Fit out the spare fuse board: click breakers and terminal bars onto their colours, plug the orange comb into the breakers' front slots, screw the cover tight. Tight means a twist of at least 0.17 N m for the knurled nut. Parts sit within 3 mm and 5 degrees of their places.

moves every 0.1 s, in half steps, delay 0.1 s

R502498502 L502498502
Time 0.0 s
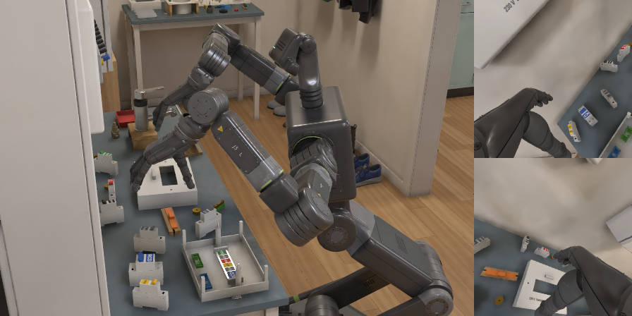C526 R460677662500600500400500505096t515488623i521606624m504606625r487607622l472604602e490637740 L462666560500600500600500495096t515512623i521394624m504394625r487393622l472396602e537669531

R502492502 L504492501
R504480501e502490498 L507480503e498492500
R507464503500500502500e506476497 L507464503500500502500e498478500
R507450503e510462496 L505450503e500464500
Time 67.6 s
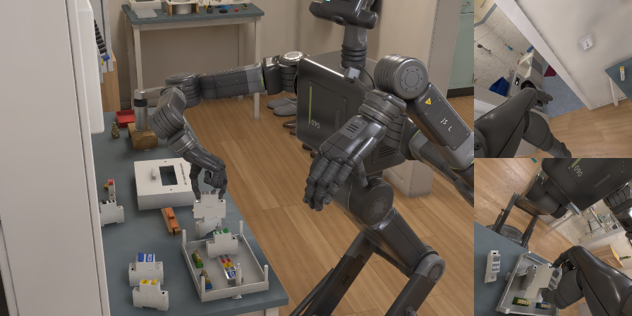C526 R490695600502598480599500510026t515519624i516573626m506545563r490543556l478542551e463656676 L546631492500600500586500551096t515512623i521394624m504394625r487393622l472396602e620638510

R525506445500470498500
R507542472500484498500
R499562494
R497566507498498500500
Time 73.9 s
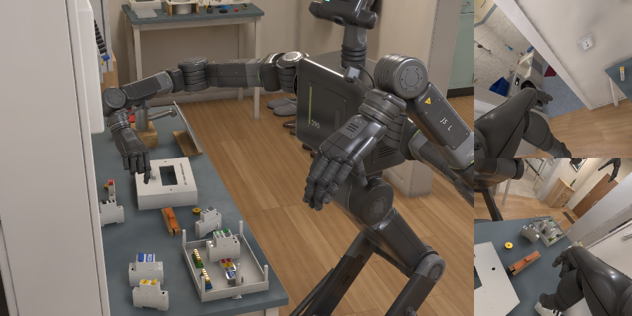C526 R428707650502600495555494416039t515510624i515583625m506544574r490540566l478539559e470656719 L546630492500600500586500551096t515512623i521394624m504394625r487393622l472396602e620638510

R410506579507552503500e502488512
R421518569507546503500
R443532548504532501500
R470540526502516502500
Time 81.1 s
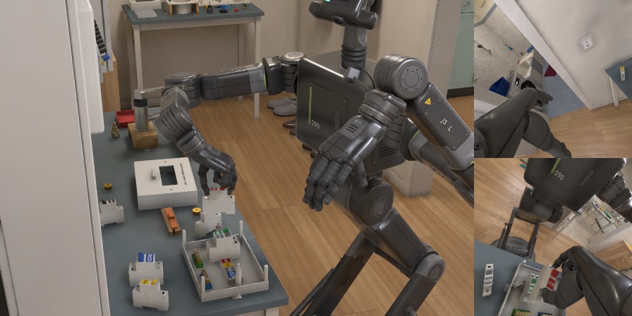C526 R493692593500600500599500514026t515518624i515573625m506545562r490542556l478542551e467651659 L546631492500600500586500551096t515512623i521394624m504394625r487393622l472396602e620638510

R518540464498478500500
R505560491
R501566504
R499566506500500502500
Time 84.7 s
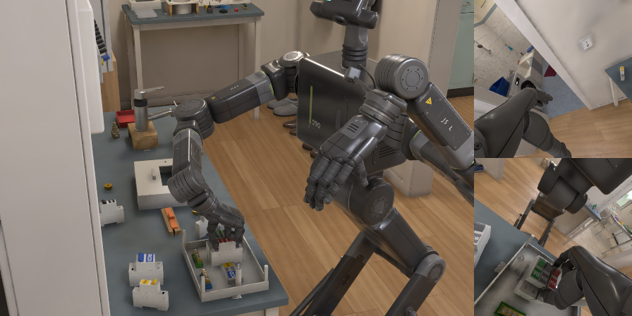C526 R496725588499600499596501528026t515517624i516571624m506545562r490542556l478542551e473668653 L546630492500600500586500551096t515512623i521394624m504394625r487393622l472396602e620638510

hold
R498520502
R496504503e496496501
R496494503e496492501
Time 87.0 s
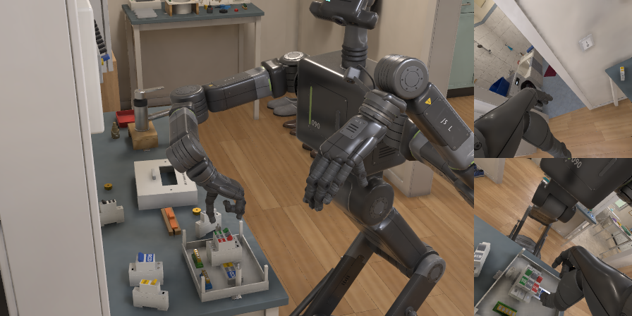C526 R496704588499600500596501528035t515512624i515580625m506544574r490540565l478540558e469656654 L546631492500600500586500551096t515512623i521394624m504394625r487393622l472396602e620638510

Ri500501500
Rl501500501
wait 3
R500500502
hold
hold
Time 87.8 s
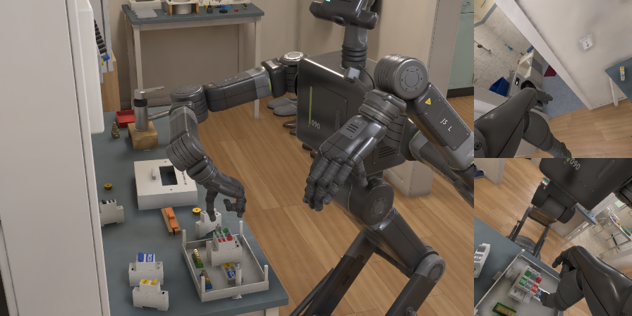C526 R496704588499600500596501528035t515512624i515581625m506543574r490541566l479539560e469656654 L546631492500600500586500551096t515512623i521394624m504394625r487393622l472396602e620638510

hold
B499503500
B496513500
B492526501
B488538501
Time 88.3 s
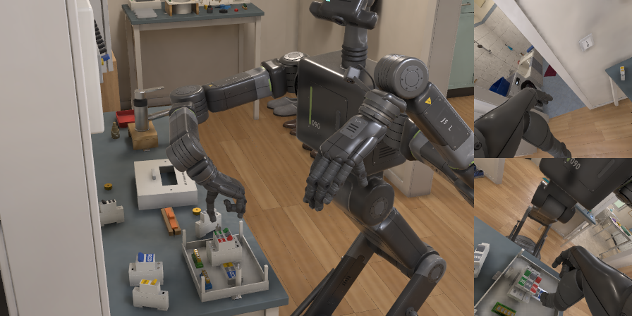C526 R497704587499600499596501528035t515512624i515581625m506543574r490541566l479539560e473656651 L547630491501600500586499551096t515512623i521394624m504394625r487393622l472396602e624638507

B485547501
B483550501
B484549501
B486542501
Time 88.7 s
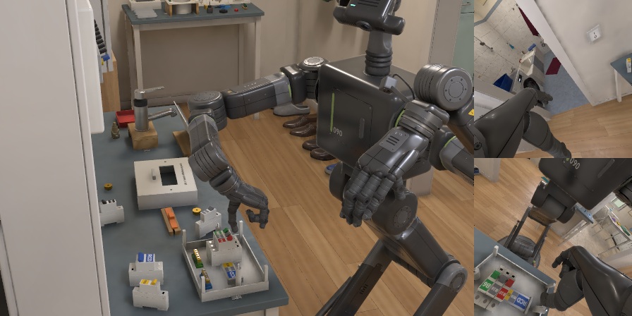C526 R515704572499600500596501528035t515512624i515581625m506543574r490541566l479539560e489656636 L565631475500600501586500552096t515512623i521394624m504394625r487393622l472396602e640638493

B490532501
B494519501
hold
hold
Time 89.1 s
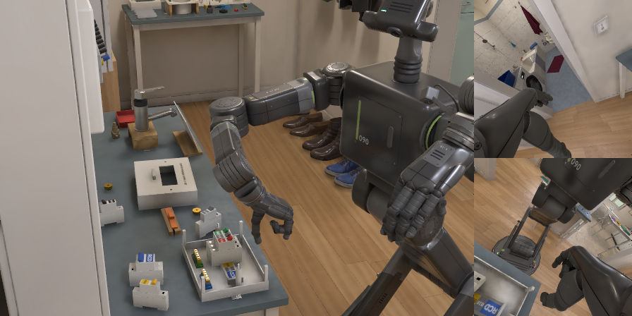C526 R524704564498600500596501528035t515512624i515581625m506543574r490541566l479539560e496656630 L575631468500600501585500552096t515512623i521394624m504394625r487393622l472396602e647638487

hold
hold
hold
hold
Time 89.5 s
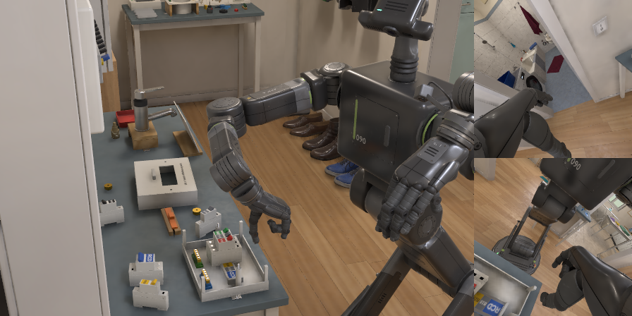C526 R522704565499600500596501528035t515512624i515581625m506543574r490541566l479539560e496656630 L573630469500600500586500552096t515512623i521394624m504394625r487393622l472396602e647638487

hold
hold
hold
hold
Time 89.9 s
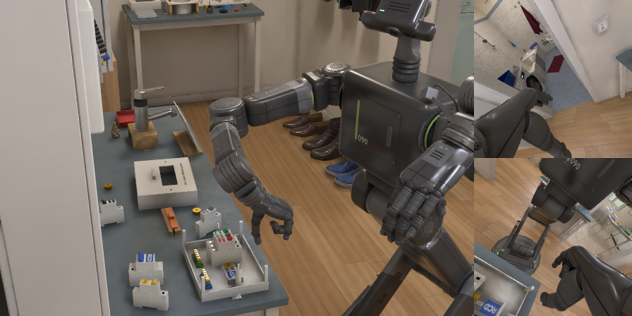C526 R523704564499600500596501528035t515512624i515581625m506543574r490541566l479539560e496656630 L574631468500600501585500552096t515512623i521394624m504394625r487393622l472396602e647638487

R492498499500512500500t500498500i500502500
R483498497500528500500
R467500496500548500500t500498500
R456502493498564500500
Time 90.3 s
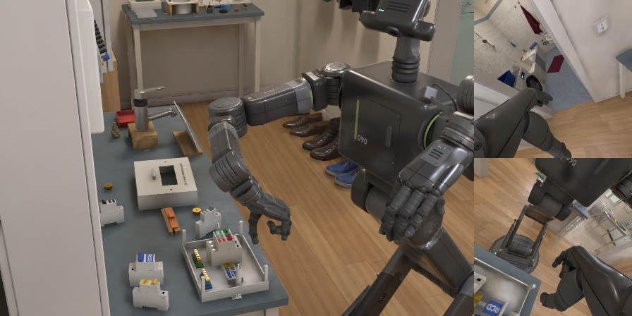C526 R521704564499600500598501520037t515511624i515583625m506543574r490541566l479539560e496657631 L574631468500600500585500552096t515512623i521394624m504394625r487393622l472396602e647638487

R448502491498576500500e483502554
R446500491498580498500e483500556
R445500489498582500500e486498557
R445502489498582500500e487498555
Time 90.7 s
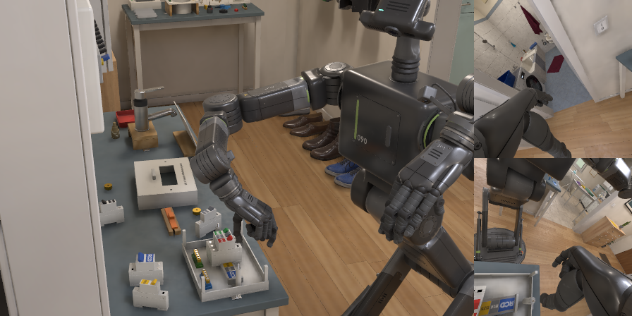C526 R510705561499600500593501464038t515510624i515583625m506543574r490541566l479539560e492658645 L573631468500600500585500552096t515512623i521394624m504394625r487393622l472396602e647638487

R445500489498582500500e489494553
R443500490498582500500e492492546
R443500490498582500500e493488540
R445502489498582500500e494480534
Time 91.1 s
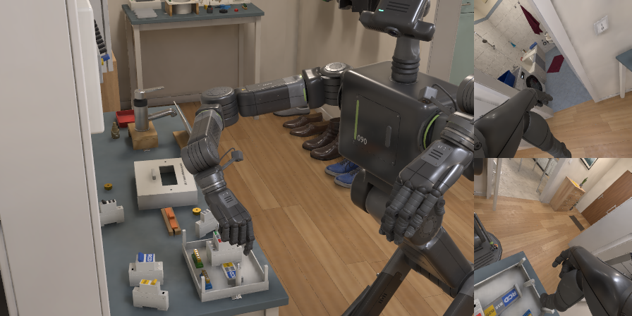C526 R498705559499600500558501419038t515510624i515583625m506543574r490541566l479539560e490656654 L573631468500600500585500552096t515512623i521394624m504394625r487393622l472396602e647638487

R445502489498582498500
R445500489498584500500
R445502489500582500500
R445500489500584500500
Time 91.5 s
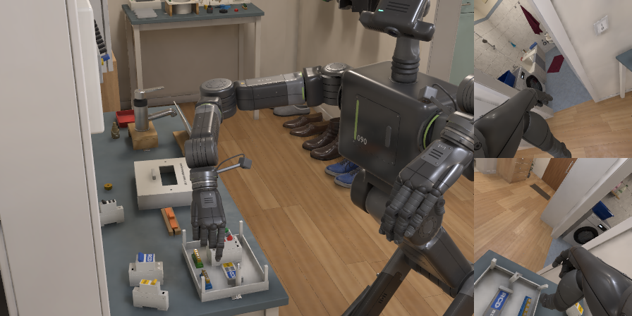C526 R488706556499600500512500401038t515510624i515583625m506543574r490541566l479539560e489653658 L573631468500600500585500552096t515512623i521394624m504394625r487393622l472396602e647638487

R445500489500582500500
R443500488498584500500
R443502488498584500500
R443502490500584500500e507498448
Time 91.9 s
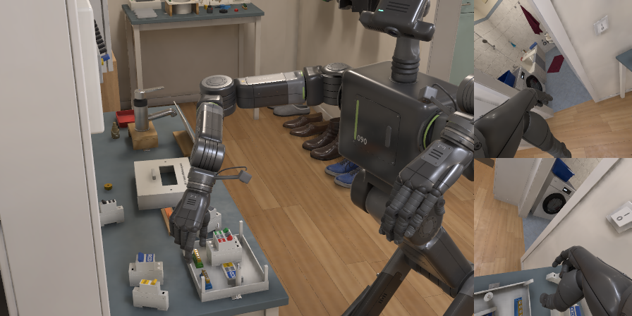C526 R477706554500600500456500410038t515510624i515583625m506543574r490541566l479539560e489650654 L573631468500600500585500552096t515512623i521394624m504394625r487393622l472396602e647638487

R445502489500584500500e511498435
R445500489500584500500e514498431
R445504489500584500500e521504419
R445504489500582500500e527504410
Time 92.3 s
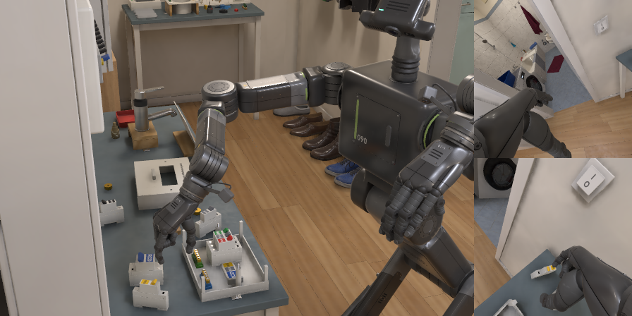C526 R464707551500600500410500456038t515510624i515583625m506543574r490541566l479539560e492651639 L574631468500600500585500552096t515512623i521394624m504394625r487393622l472396602e647638487

R447510489500580500500
R450518490502578500500
R464532494502558500500
R479540498500536502500
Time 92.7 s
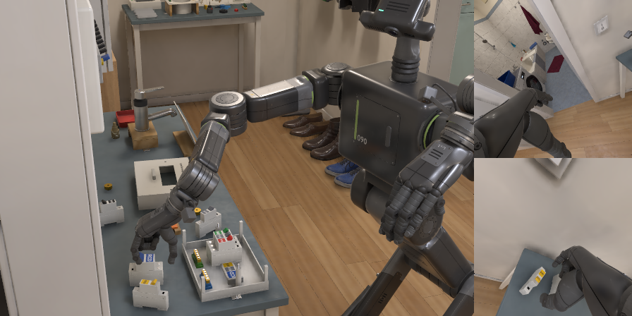C526 R453710548500600500400500509038t515510624i515583625m506543574r490541566l479539560e500653621 L573631468500600500585500552096t515512623i521394624m504394625r487393622l472396602e647638487

R492534501500518502500
hold
R501500504
hold
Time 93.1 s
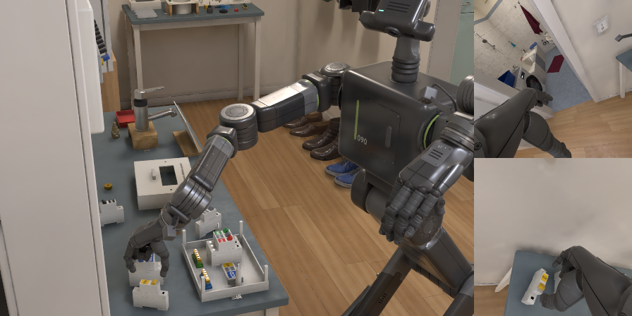C526 R451716547500600500402500521038t515510624i515583625m506543574r490541566l479539560e503656617 L573631468500600500585500552096t515512623i521394624m504394625r487393622l472396602e647638487

hold
hold
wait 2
R504516499
R506532497500500498500
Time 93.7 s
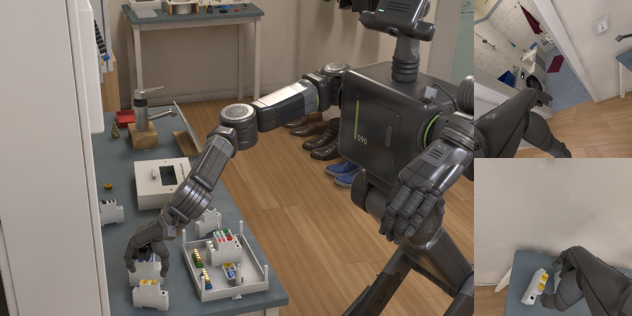C526 R451716548500600500402500520038t515510624i515583625m506543574r490541566l479539560e503656617 L573631468500600500585500552096t515512623i521394624m504394625r487393622l472396602e647638487

R506542499
R504538499
R502534502
R501522504
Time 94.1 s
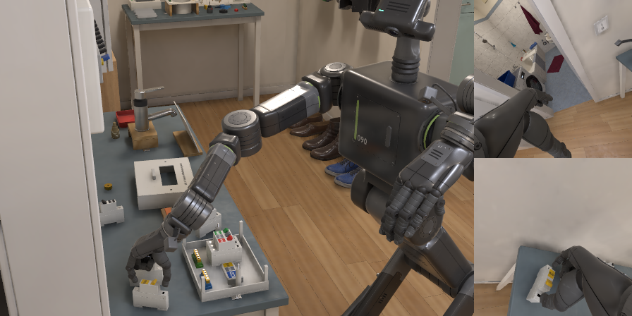C526 R452723547501600500402501520038t515510624i515583625m506543574r490541566l479539560e506660615 L574631468500600500585500552096t515512623i521394624m504394625r487393622l472396602e647638487

R501512504
hold
hold
Rt500503500i500497500
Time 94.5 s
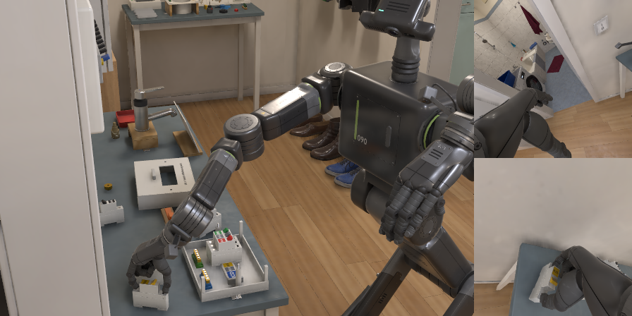C526 R452727547501600500402501520038t515510624i515583625m506543574r490541566l479539560e507662614 L573631468500600500585500552096t515512623i521394624m504394625r487393622l472396602e647638487

Rt500505500i500494500
hold
Rt500504500i500495500
Rt500504500i500496500
hold
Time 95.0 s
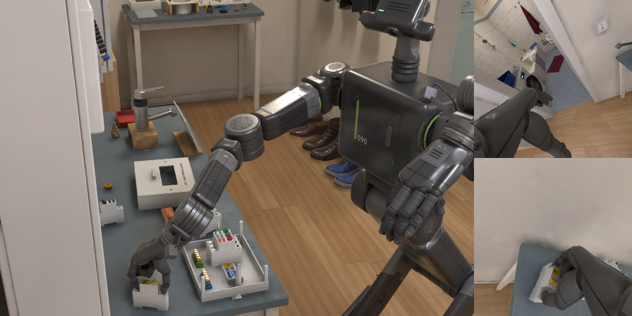C526 R452727547501600500402500520031t515515624i515577625m506543574r490541566l479539560e507662614 L573631468500600500585500552096t515512623i521394624m504394625r487393622l472396602e647638487

Rt500501500
Rt501506499i501493499m500500499r500500499l500500499
Rt501513498i501487498m500500497r500500497l500500497
Rt501517497i501483497l501500497
R500494502m500500497r500500497
R500476502t501518497i502483497m500500497r500500497l501501498
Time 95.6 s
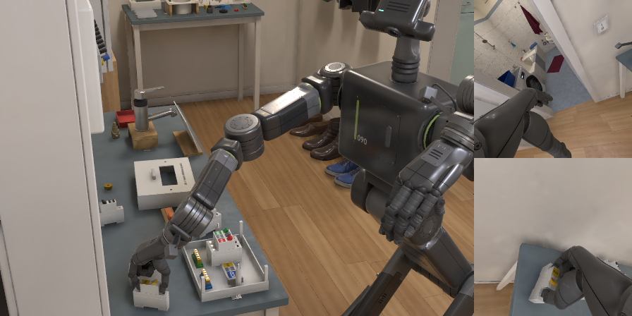C526 R452727547501600500402500520025t515518624i515573625m506543572r490540564l479539557e507662614 L573631468500600500585500552096t515512623i521394624m504394625r487393622l472396602e647638487

R500456502m500500497l501500498
R501446504m500500497r500500497l500500498e487468508
R503452504i502483496m500500497r500500497l500500498
R501468504
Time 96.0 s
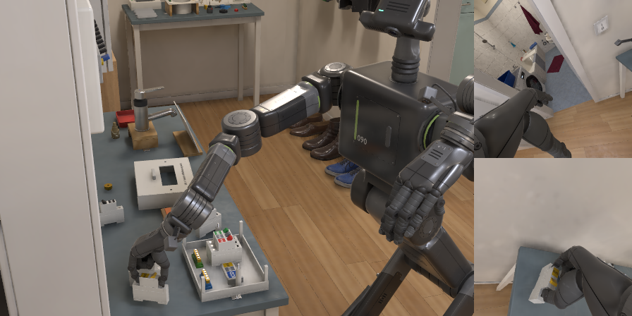C526 R452719547500600500402500520025t515519624i515573626m506543568r490540560l479540555e504657616 L573631468500600500585500552096t515512623i521394624m504394625r487393622l472396602e647638487

Rm500500497r500501497l500501498
hold
hold
R507470507m500501498r500501499l500501499
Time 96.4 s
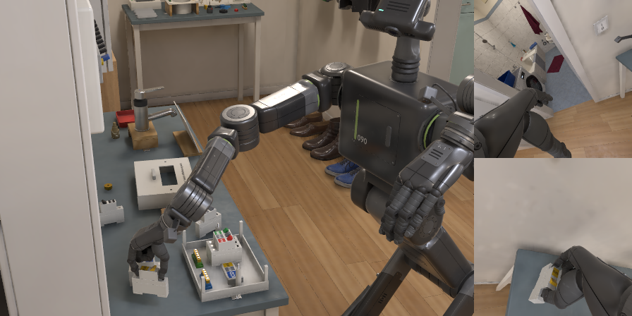C526 R452717547501600500402500520025t515519624i515573625m506544564r490541557l479541552e504656616 L573631468500600500585500552096t515512623i521394624m504394625r487393622l472396602e647638487

R515446514498496500500
R533438529498490500500
R555454545500482500500r499501499l500501499e454474577
R575468560500476500500e455480591
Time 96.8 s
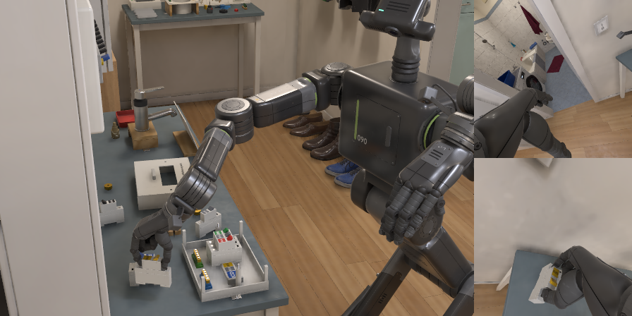C526 R456708550500600500401500516025t515519624i515573625m506545563r490542557l478542552e497651627 L573631468500600501585500552096t515512623i521394624m504394625r487393622l472396602e647638487

R591482569500472500500e462488596
R600494576500470500500e471498590
R605500579502468500500e478498585
R603504580502468498500e484500582
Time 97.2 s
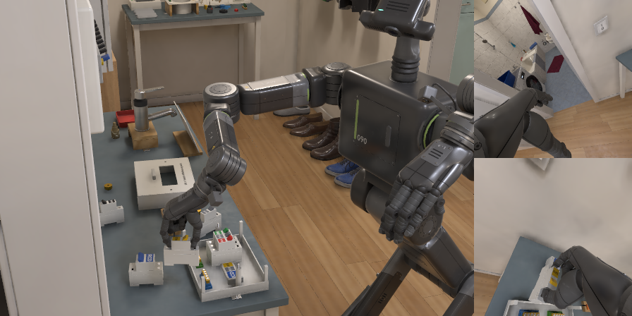C526 R474705563499600499400499496025t515519624i515573625m506545563r490542556l478542551e490650646 L573631468500600500585500552096t515512623i521394624m504394625r487393622l472396602e647638487

R601508578502468498500e490500571
R588524572502472498500
R567544559502478498500
R542558543502486498500
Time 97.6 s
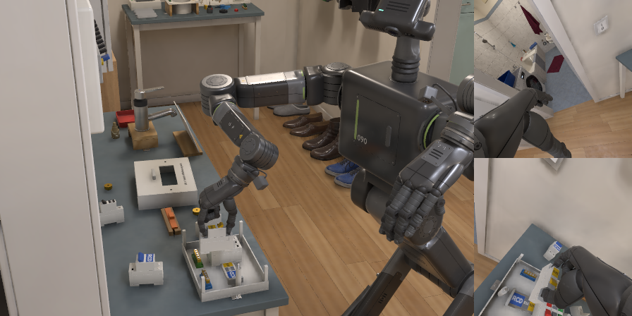C526 R492707576499600500402499478025t515519624i515573625m506545563r490542556l478542551e489650657 L574631468500600500585500552096t515512623i521394624m504394625r487393622l472396602e647638487

R519558525
R506544513
R501522506
hold
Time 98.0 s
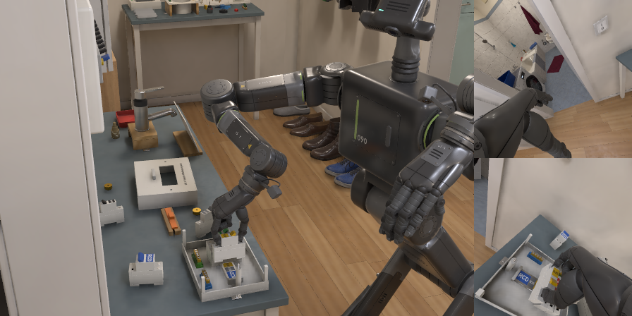C526 R497718582500600500404500472025t515519624i515573625m506545563r490542556l478542551e490657661 L573631468500600500585500552096t515512623i521394624m504394625r487393622l472396602e647638487

hold
hold
hold
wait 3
R497510507
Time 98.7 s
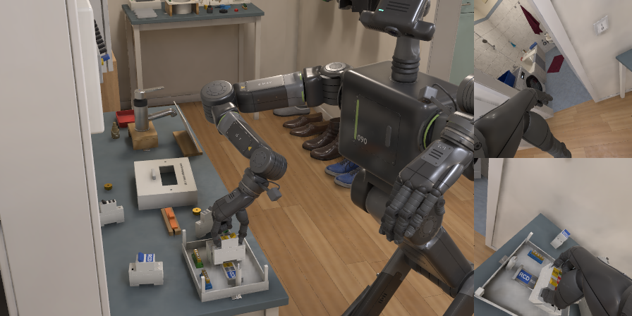C526 R497719583500600500404500472025t515519624i515573625m506545563r490542556l478542551e490657661 L574631468500600500585500552096t515512623i521394624m504394625r487393622l472396602e647638487

R494520511
R496528511e501508506
R499526506498500500500
R500528502
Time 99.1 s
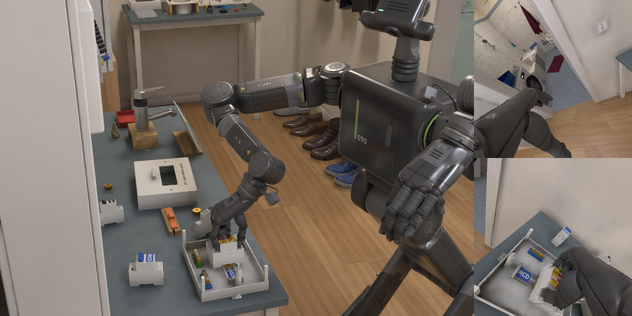C526 R496724584500600500404500472025t515519624i515573625m506545563r490542556l478542551e490659663 L573631468500600500585500552096t515512623i521394624m504394625r487393622l472396602e647638487

R500528502
R501522504
R499522506
hold
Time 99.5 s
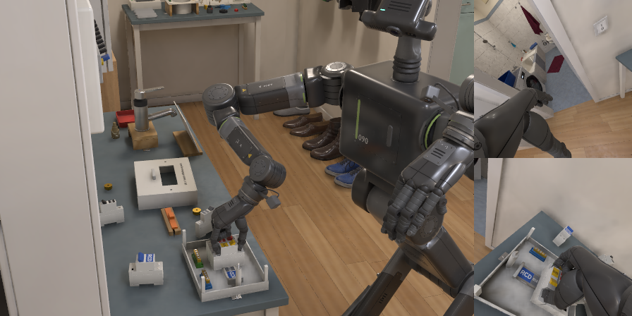C526 R497725583499600499404499472025t514518624i515573625m506545563r490542556l478542551e490660663 L574630468500600500585500552096t515512623i521394624m504394625r487393622l472396602e647638487

hold
R499528506
R499536506
R499538506
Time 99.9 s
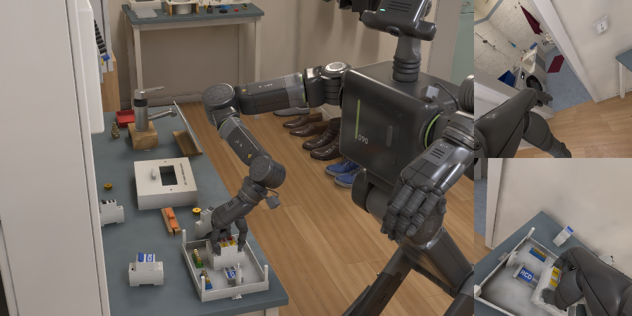C526 R496725583499600499404499472026t513518624i515572625m506545563r490542556l478542551e490660663 L574630469500600500585500552096t515512623i521394624m504394625r487393622l472396602e647638487

R499536506
R499522506
R501506506
R501498504
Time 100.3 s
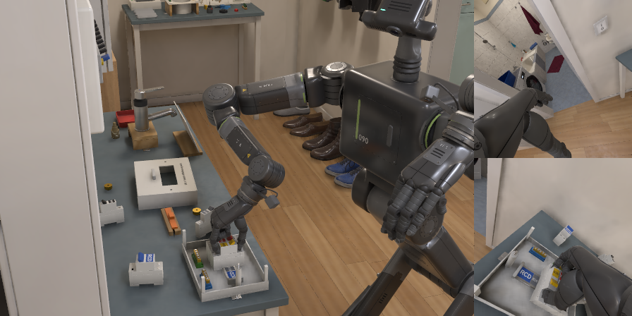C526 R496725584500600499404500472025t514518624i515572625m506545563r490542556l478542551e490660663 L574631468500600500585500552096t515512623i521394624m504394625r487393622l472396602e647638487

R501492504e499490494
R501490504500500502500
hold
hold
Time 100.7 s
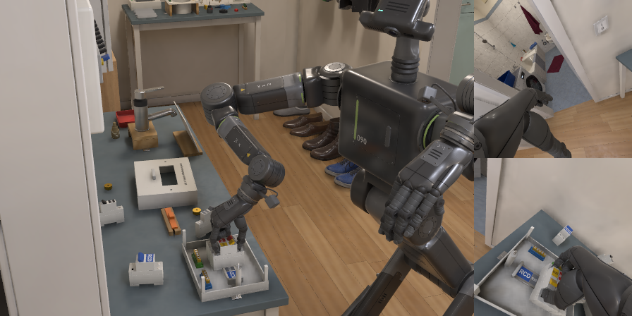C526 R496725584500600500404500472025t514519624i515573625m506545563r490542556l478542551e490659663 L573631468500600500585500552096t515512623i521394624m504394625r487393622l472396602e647638487

hold
R500494502t501513498i501487498
R500496502t500504499i500496499
R500498502t500499500i500501500
Rt500499500i500501500
R500498502t500499500i500502500
R500494502t500498500i500502500
R499472504t500495500i500506500m500500502r500499501l500499501
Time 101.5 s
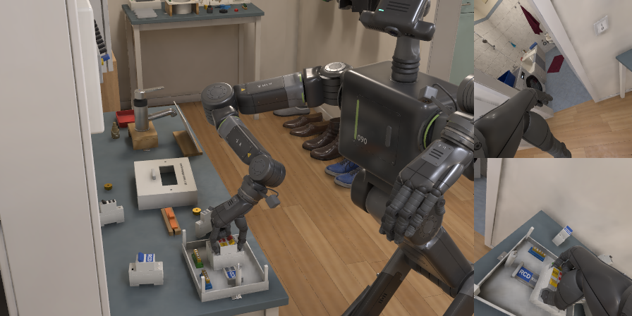C526 R496724584499600500404499472029t514516624i515576625m506545563r490542556l478542551e490659663 L574631468500600500585500552096t515512623i521394624m504394625r487393622l472396602e647638487

R498446511500498500500t501498500i500503500m500499504r500498503
R491426532500492500500t501494500i500507500m500499507r500498506l501498504
R482422560500482500500t501496500m500499507l501497504e501446585
R473444590500474498500t500497500m500500506l501498505e515450631
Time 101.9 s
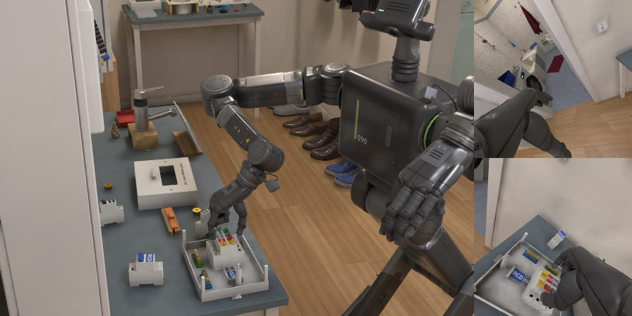C526 R495712589499600500406499466037t515510625i515582626m506543569r490540561l478540554e490652672 L574631468500600501585500552096t515512623i521394624m504394625r487393622l472396602e647638487

R466470609500466498500m500500504r500500502l500500503e536464662
R464490620500464498500m500500503r500500502l501500503e560480670
R464498618500464500500e577486661
R465508612500466500500r500500502l500500502e585488638
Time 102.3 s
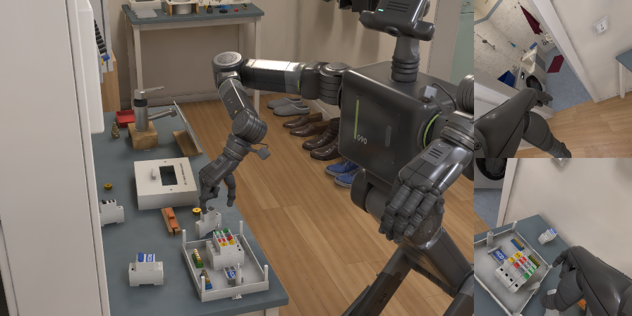C526 R488708612500600499417500445039t515509625i515584625m506543574r490540564l479539558e500646704 L573630469500600500585500552096t515512623i521394624m504394625r487393622l472396602e647638487

R469522601500470500500r500500502l500500501
R477532569500478500500l500500501
R488538537500488500500
R494530513
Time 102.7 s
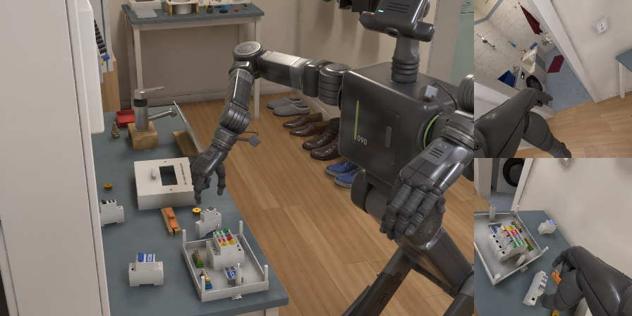C526 R483714627500600499427500432039t515509625i515584625m506543574r490540565l478539559e513646720 L574630469500600500585500552096t515512623i521394624m504394625r487393622l472396602e647638487

hold
hold
hold
hold
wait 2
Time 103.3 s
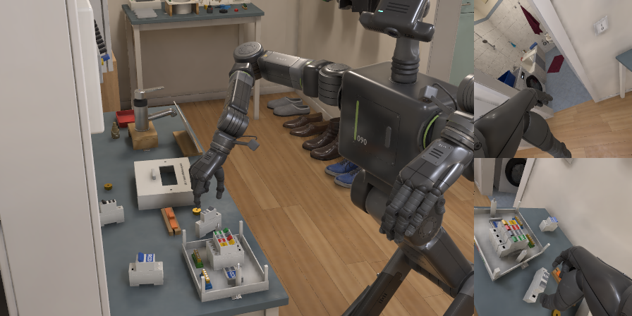C526 R483715627500600499427500432039t515510625i515584625m506543574r490540566l478539559e513647720 L574630469500600500585500552096t515512623i521394624m504394625r487393622l472396602e647638487

R498498498
hold
hold
R500500500
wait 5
R500518500
